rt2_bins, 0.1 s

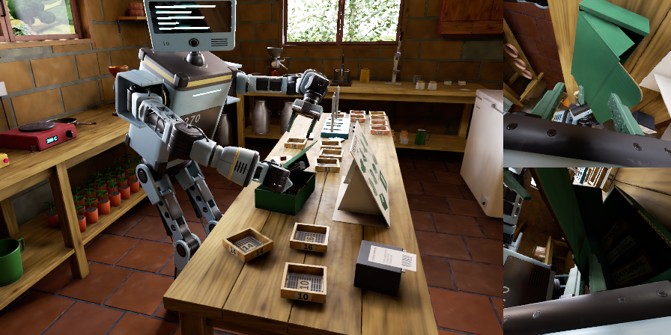R 537 -55 902, -47 83 -31, 66 10 -75, 8. L 523 117 1014, -8 -58 -81, 96 19 -22, 70. Base. Camera 1175 -1102 1406, -55 75 -37, 81 58 -2

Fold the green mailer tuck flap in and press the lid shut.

0 128 128 128 128 128 128 238 133 113 126 134 123 125 93 128 128 128
